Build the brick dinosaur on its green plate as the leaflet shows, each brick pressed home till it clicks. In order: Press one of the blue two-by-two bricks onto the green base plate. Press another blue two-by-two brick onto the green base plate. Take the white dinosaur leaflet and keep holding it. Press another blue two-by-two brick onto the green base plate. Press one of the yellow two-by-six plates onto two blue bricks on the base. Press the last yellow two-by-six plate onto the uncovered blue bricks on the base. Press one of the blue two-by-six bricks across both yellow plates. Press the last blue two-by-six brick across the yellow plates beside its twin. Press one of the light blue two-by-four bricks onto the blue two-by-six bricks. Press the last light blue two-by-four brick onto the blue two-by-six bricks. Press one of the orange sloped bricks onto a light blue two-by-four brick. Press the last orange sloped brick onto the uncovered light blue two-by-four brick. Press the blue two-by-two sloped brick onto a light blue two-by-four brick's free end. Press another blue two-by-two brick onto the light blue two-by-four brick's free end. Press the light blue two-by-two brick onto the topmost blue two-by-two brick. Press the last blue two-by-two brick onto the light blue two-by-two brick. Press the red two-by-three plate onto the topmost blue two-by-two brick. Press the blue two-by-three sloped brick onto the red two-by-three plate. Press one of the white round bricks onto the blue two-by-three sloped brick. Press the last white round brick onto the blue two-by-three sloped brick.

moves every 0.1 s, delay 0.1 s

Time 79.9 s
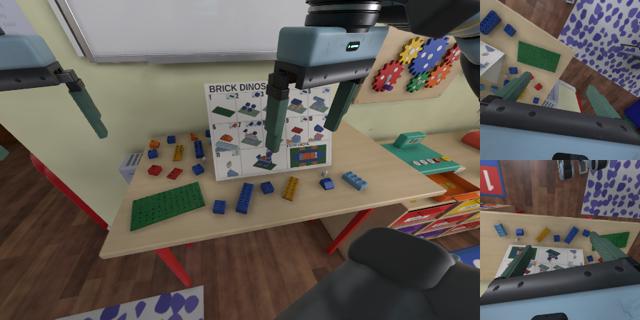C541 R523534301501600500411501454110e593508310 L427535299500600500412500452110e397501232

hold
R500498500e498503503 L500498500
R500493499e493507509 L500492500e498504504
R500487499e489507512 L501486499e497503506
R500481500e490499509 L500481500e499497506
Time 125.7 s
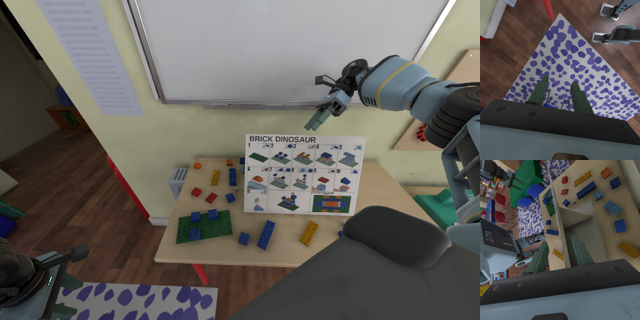C541 R560571371438569463504550587046e604534316 L400624267500600500542500409044e365555200

hold
hold
R495505497
R491511494
R488515492
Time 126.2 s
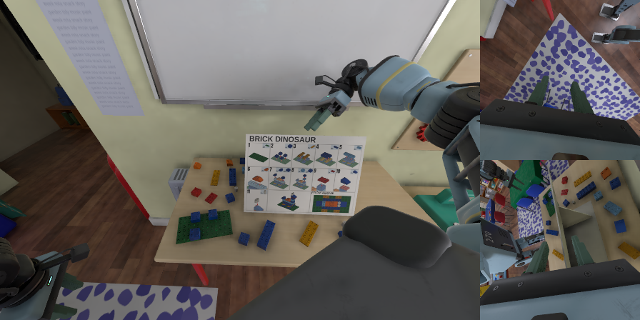C541 R559572371438569463504550587046e605534315 L400624267500600500542500409044e365555200

R487515492
R489512494
R492508496
R496504498
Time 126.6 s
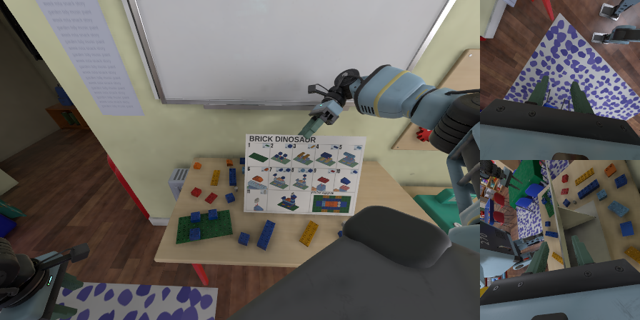C541 R554578368438569463504550587046e607536314 L400624267500600500542500409044e365555200

hold
hold
R500500500500500500460
R500500500500500500460
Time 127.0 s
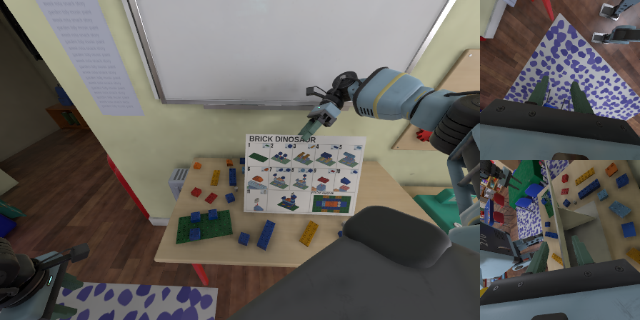C541 R553579367438569463504550587046e608536314 L400624267500600500542500409044e365555200

R500500500500500500462
hold
hold
hold
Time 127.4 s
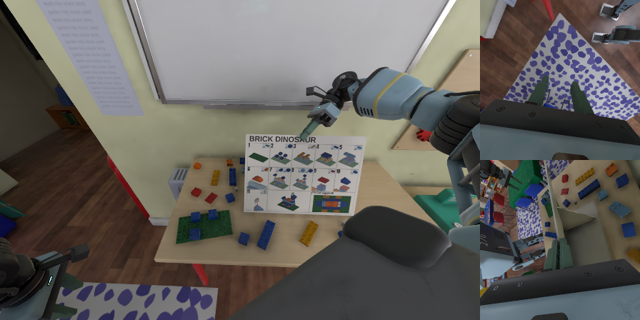C541 R553579367438569463504550587003e608536314 L400624267500600500542500409044e365555200

hold
hold
R500490499e499493500 Le500500500
R500480499
R501470496
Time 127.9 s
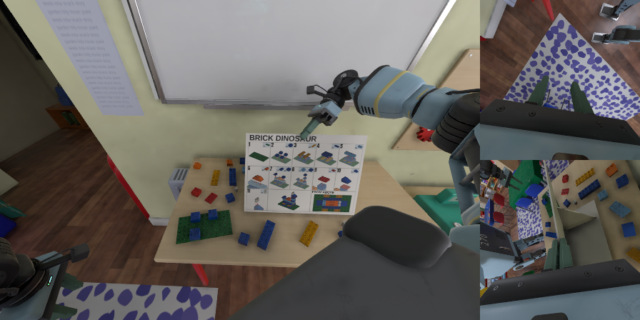C541 R553576367438569463504550587003e608535313 L400624267500600500542500409044e365555200

R503468492499502500500
R507475482499507501500
R511487471499510501500
R517494463499513501500
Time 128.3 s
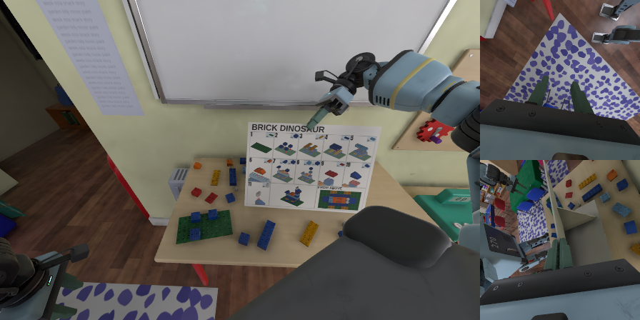C541 R555566362436569468510549586003e613533309 L400624267500600500542500409044e366555200

R522497460499515501500
R529498463499516501500
R536498469499516501500
R542498475499516501500e522528455
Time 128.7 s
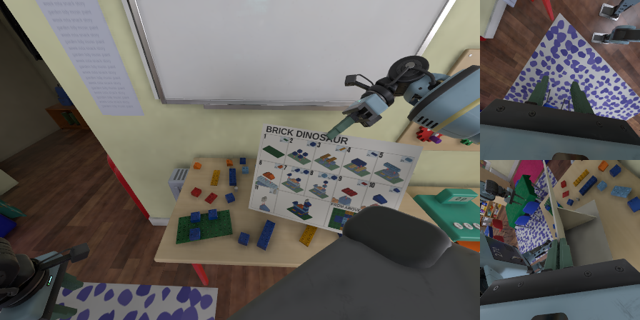C541 R565565346430569483529549582003e630546290 L400624267500600500542500409044e365555200

R545499479499515501500e517519457
R547499482499515500500
R545498484499514501500
R538500487499512501500
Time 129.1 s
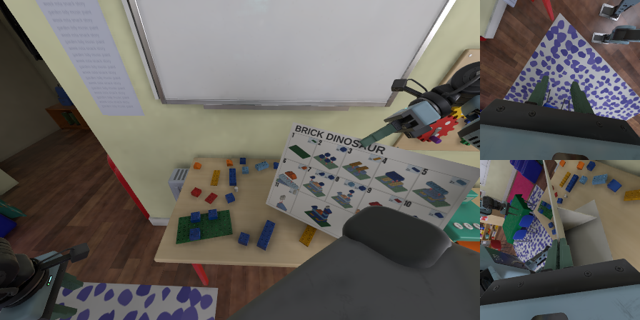C541 R584564337428569500548549573003e638557271 L400624268500600500542500409044e365555200

R530499490500510501500
R520499494500506500500
R511499496499503500500
R505499498
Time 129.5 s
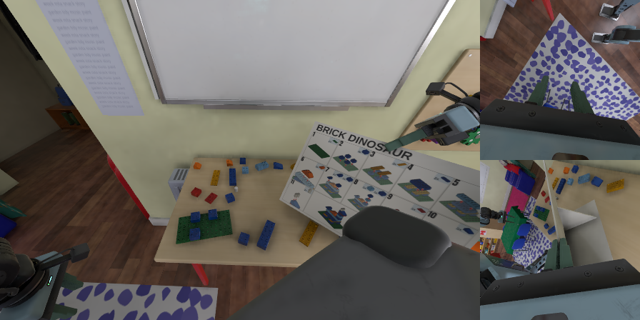C541 R595564333428569509556550566003e640561261 L400624267500600500542500409044e365555200

hold
R500500500500500501500
hold
hold
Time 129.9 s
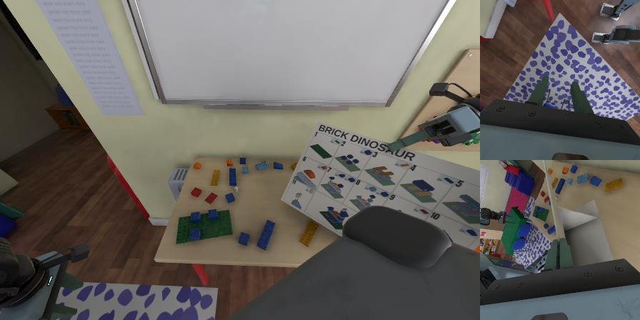C541 R596564333428569510557550566003e640561260 L400624267500600500542500409044e365555200

hold
B501498499
B502494497
B503489495
R501500501 B504485493
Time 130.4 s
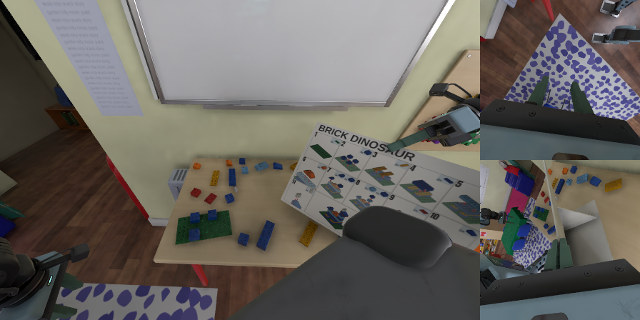C541 R596564333428569510557550566003e640561260 L400624268500600500542500409044e366555200

B506481490
B507478488
B508475487
B508472486
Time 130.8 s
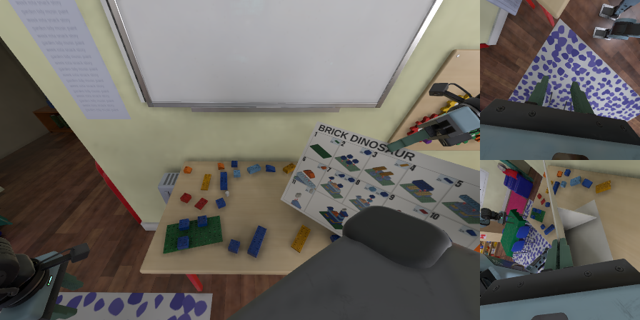C541 R596564333428569510557550566003e640561260 L400624268500600500542500409044e366555200

B509469484
B510466483
B510464482
B511463481
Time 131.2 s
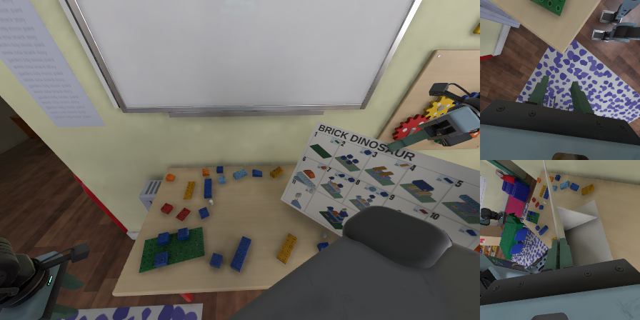C541 R596564333428569510557550566003e640561260 L400624268500600500542500409044e365555200

B511462480
B511462480
B511462481
B511462481
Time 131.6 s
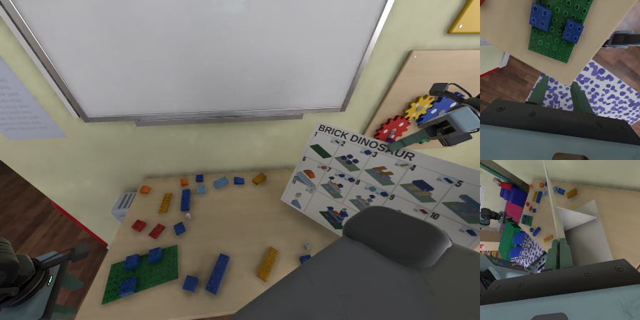C541 R596564333428569510557550566003e640561260 L400624267500600500542500409044e365555200

B511463481
B511464481
B510466483
B509469484
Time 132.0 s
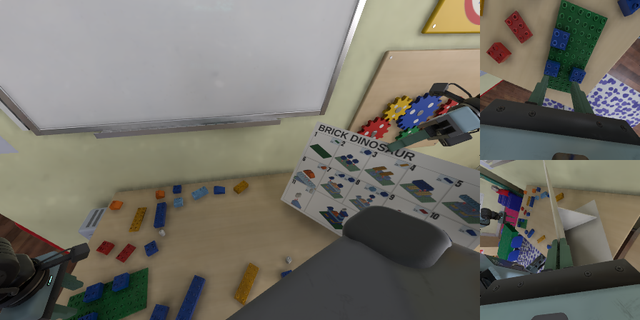C541 R596564333428569510557550566003e640561260 L400624267500600500542500409044e365555200

B508471485
B507474487
B507478489
B506482490
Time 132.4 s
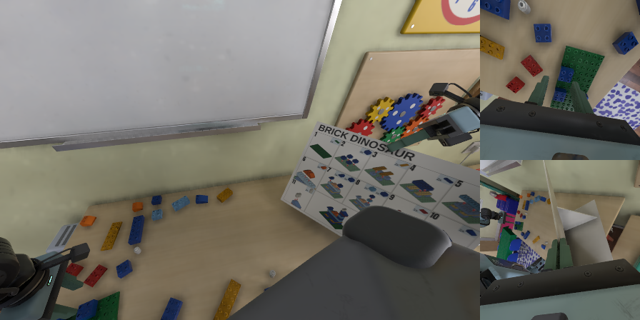C541 R596564333428569510557550566003e640561260 L400624267500600500542500409044e365555200

B505485492
B503489495
B502494497
hold
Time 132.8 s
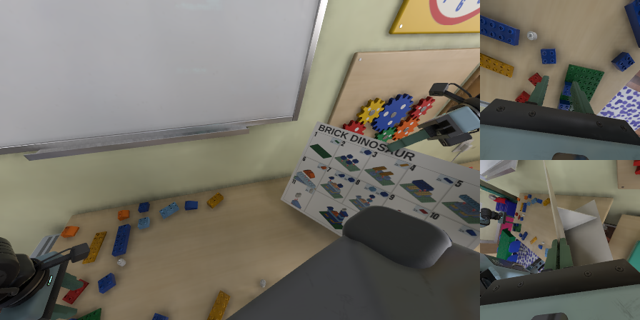C541 R596564333428569510556550566003e640561259 L400624267500600500542500409044e365555200

hold
hold
hold
hold
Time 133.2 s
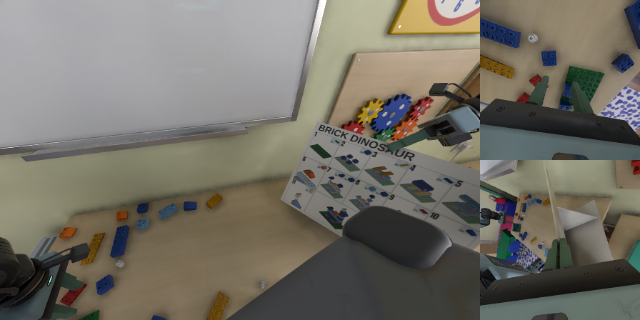C541 R596564333428569510557550566003e640561260 L400624268500600500542500409044e366555200

hold
hold
L500500504500503501508
L500501510499508502500
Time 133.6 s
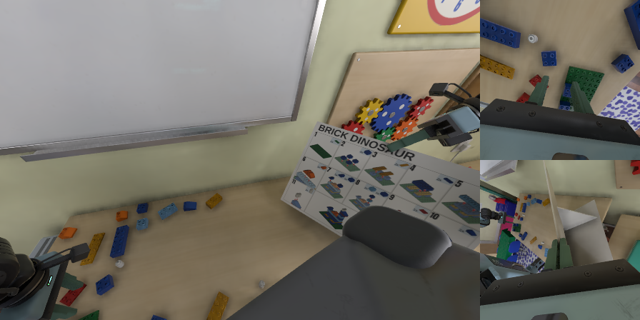C541 R596564333428569510557550566003e640561260 L400624267500600500542500409044e365555200

L500502516499512503500
L499502520499515505500
L499502522499517506500
L499502523499518505500
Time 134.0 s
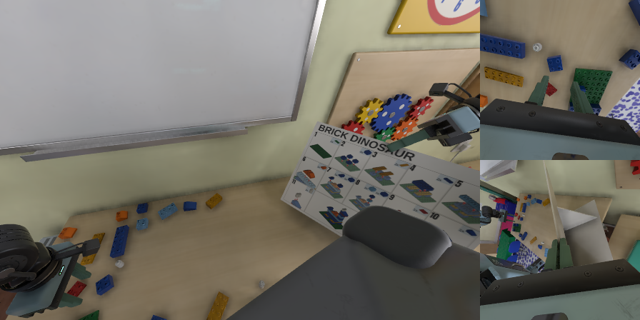C541 R596564333428569510557550566003e640561260 L399624274495600499527500404044e367556207

L499502524499518505500
L499502525500518506500
L499502524501518506500
L499502524501518505500
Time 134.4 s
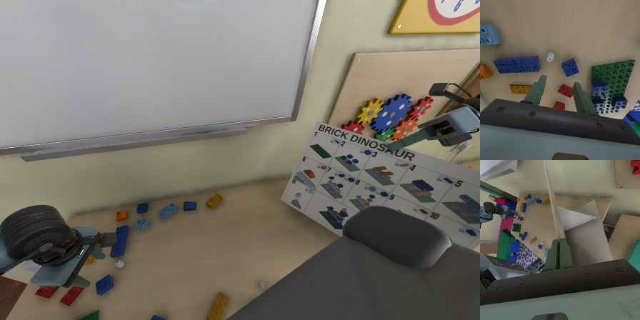C541 R596564333428569510557550566003e640561260 L399625283488599499503500400052e370556218

L499502524501518505500
L499502525502518506500
L500501525502517506500
L500501525502517505500e508496515
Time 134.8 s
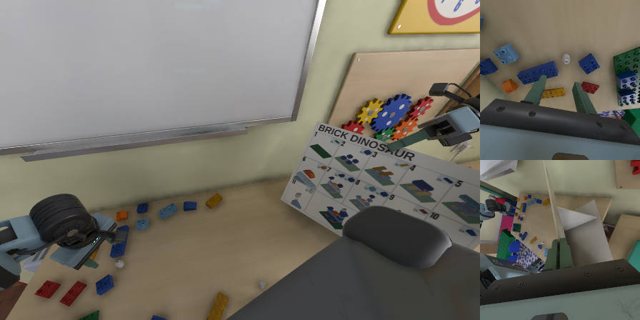C541 R596564333428569510557550566003e640561260 L399626295479598506473500404052e374556226

L500502525503518505500
L500502525503518505500
L500502525503518504500
L500501525504518504500
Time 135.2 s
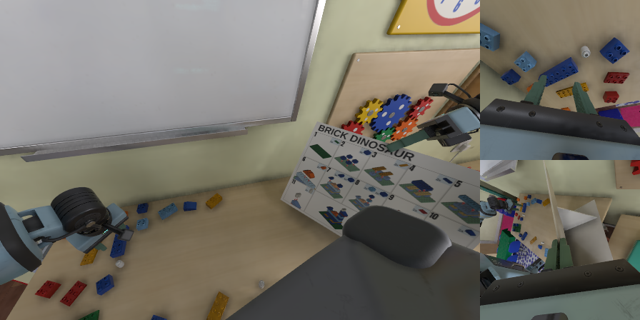C541 R596564333428569510556550566003e640562260 L399627306474595515449500414052e377555232

L501502525504518504500
L501502525504517504500
L501501526504517504500
L501501526505518504500
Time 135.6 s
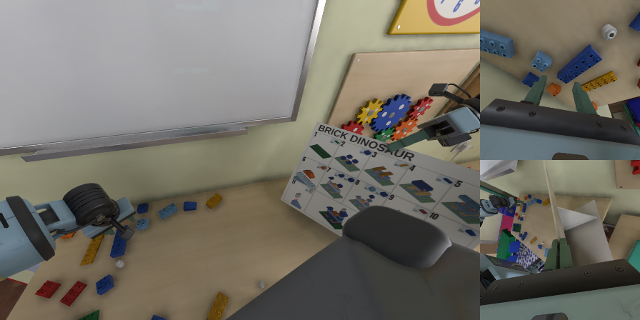C541 R596564333428569510557550566003e640562260 L399628317474593527428500431052e380556236

L502502526505518503500
L501502525505518502500
L502501525505518502500
L502501524506517502500
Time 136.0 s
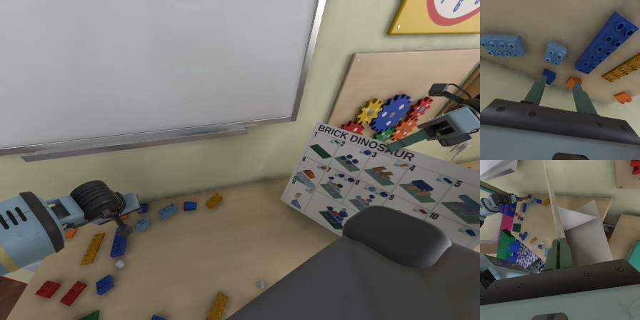C541 R596564333428569510557550566003e640562260 L400628328479589539412500453052e382557239

L502501521505514502500
L501501517504512501500
L501500512503508500500
L501500506502504500500
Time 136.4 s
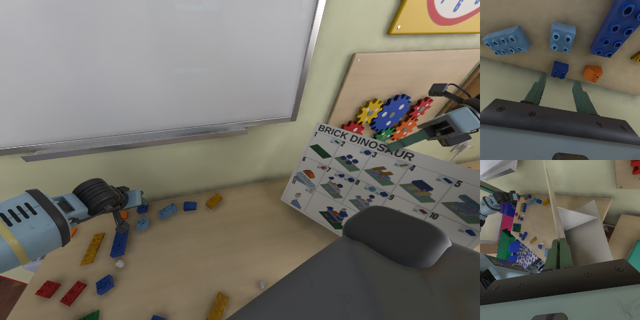C541 R596564333428569510557550566003e640562260 L400629337486586549404500473052e384559241

L501500502
hold
L499500500500500500500
hold
hold
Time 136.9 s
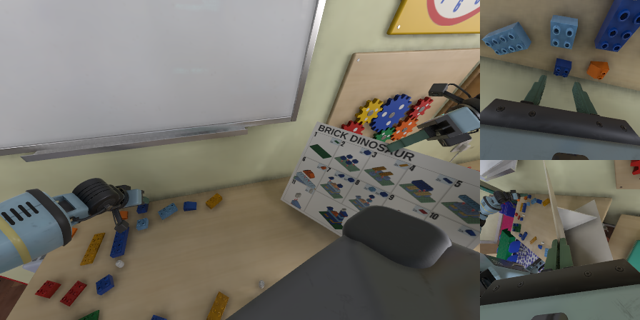C541 R596564333428569510556550566003e640562260 L401629339488585551403500477052e384559241

hold
L500510500
L500520501
L500521501
L500515501
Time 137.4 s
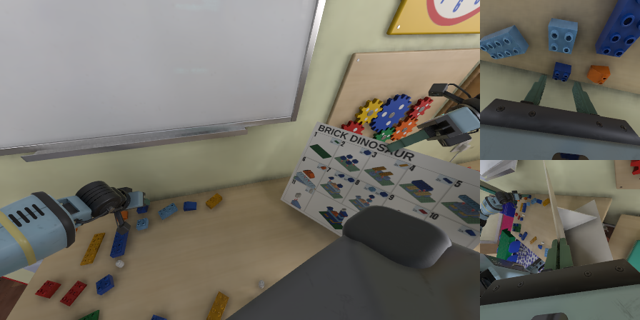C541 R596564333428569510557550566003e640562260 L400633339488585551403500477052e385561242

L500508500
hold
hold
L500500500500500500460
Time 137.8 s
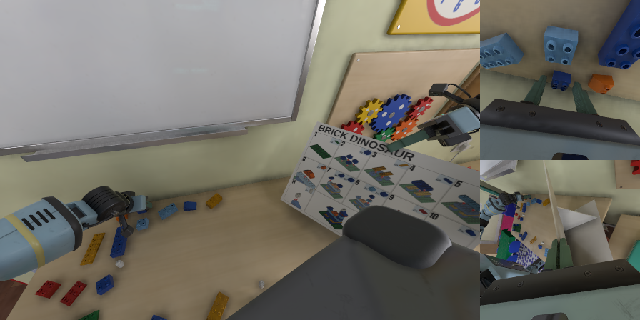C541 R596564333428569510557550566003e640562260 L400637339488585551403500477052e387564242

L500500500500500500460
L500500500500500500460
L500500499500500500467
hold
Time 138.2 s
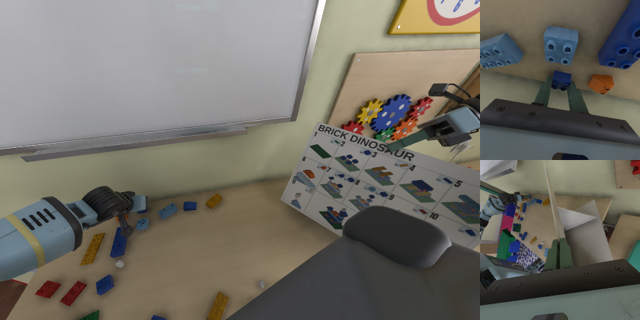C541 R596564333428569510557550566003e640562260 L400637339488585551403500477031e387564242

hold
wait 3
L500489500500499500500
L499480499500498500500
L498478495500493500500
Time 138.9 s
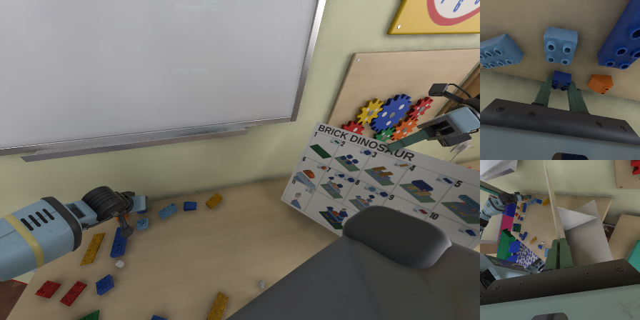C541 R596564333428569510557550566003e640561260 L401636339488585551403500477031e386563242

L498484491500488500500
L498489489500484500500
L497494487499482500500e499493501
L497497486499482500500
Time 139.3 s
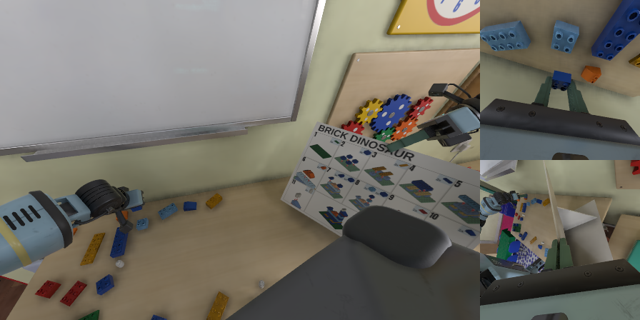C541 R596564333428569510556550566003e640562260 L400628336480585549408500461031e384559241

L498499486500482500500
L498499486500481500500
L497500486500481501500
L498500485499481501500
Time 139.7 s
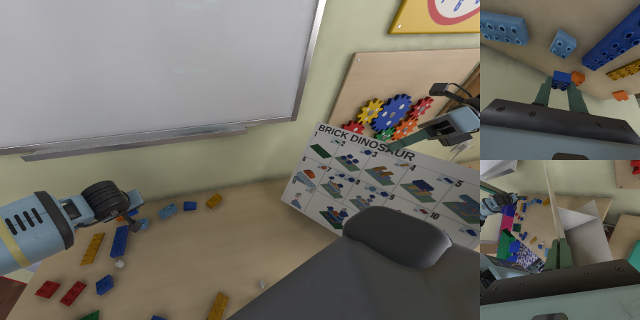C541 R596564333428569510557550566003e640561260 L399627330469585542420501440031e384558241

L498500485499481500500
L498500485500481500500
L498500485500482500500
L498500485500482500500
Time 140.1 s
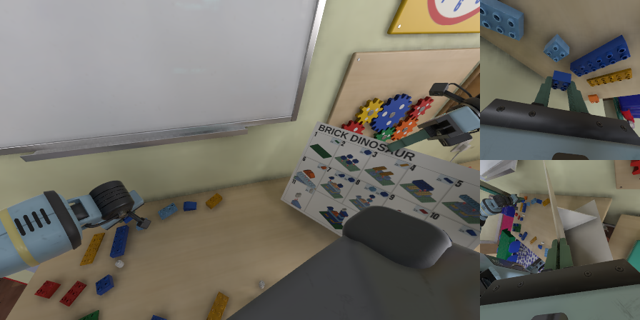C541 R596564333428569510556550566003e640561260 L398627324458585531440500420031e385559242

L498500485500481500500
L499500485499481500500
L499499485499481500500
L499500485500481500500
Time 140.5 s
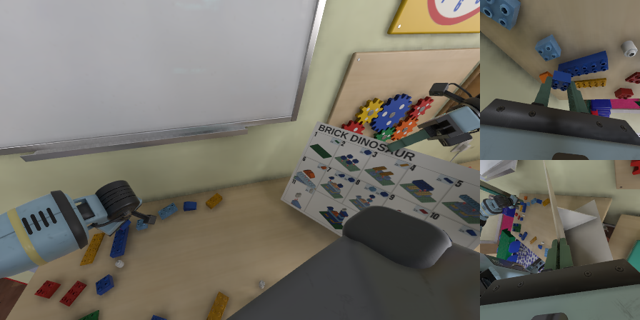C541 R596564333428569510557550566003e640561260 L397627317451585517468500405031e387560243

L498500485500482500500
L499500484499482500500
L499499484499481500500
L500500485500481500500
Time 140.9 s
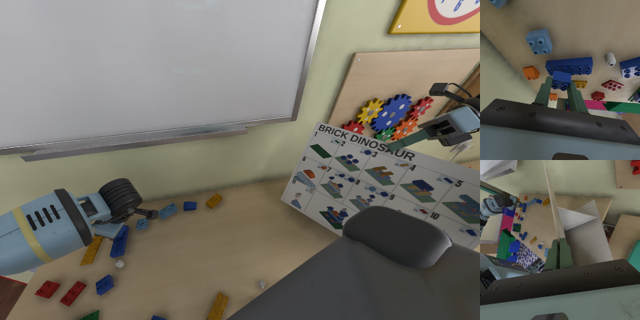C541 R596564333428569510557550566003e640561260 L396627311448585505491500400031e388561244

L500499485500481500500
L500500485500482501500
L499500485500482501500
L500500484499481500500e500496501
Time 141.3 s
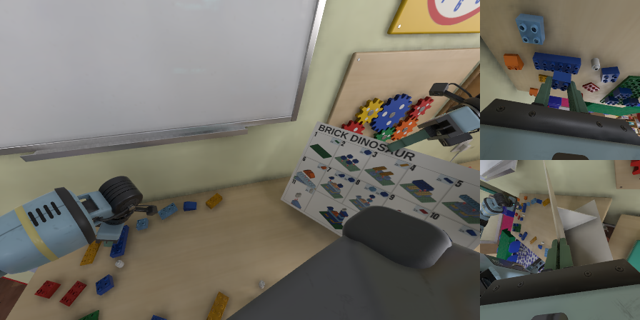C541 R596564333428569510557550566003e640561260 L396626304449585488523500403031e388563244

L500499485499481500500e500488503
L501499486500481500500e499484503
L500500485500481500500e498485501
L500499484500481500500e497489499
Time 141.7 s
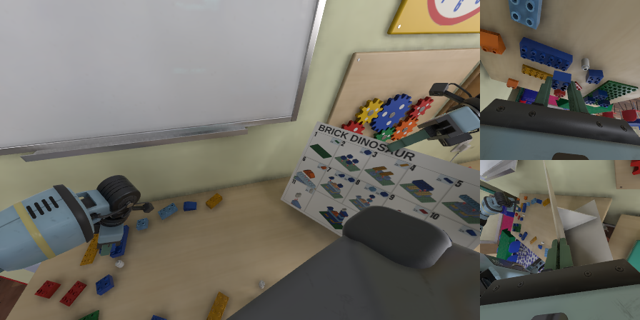C541 R596564333428569510557550566003e640561260 L397626297454585474549500413031e388559245

L501499485500481500500e497490498
L501500485500482500500e497494498
L501500486499482500500e496498495
L501499486499481500500e496496496
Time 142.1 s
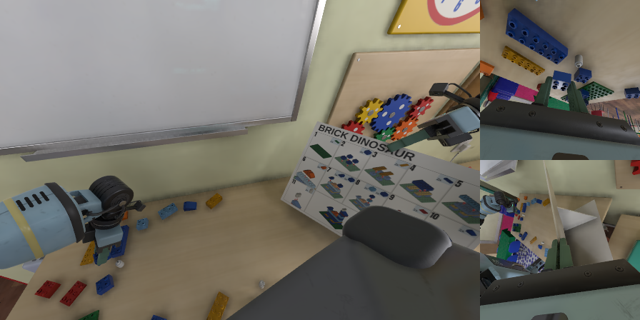C541 R596564333428569510556550566003e640561260 L397626290463585463572500430031e387555245

L502500486500481500500e494494494
L502499486500481500500e493497492
L502500485500481500500
L502500486500482500500
